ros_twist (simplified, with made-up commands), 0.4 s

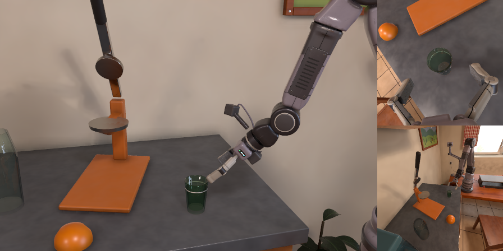R 396 98 110, 69 17 -70, 22 -97 -2, 92. Camera 78 765 478, 47 -82 -33, -86 -50 1

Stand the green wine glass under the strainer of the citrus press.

twist: {linear: {x: 0.003, y: -0.004, z: -0.010}, angular: {x: -0.02, y: -0.03, z: 0.00}}
gripper: {position: 0.092}
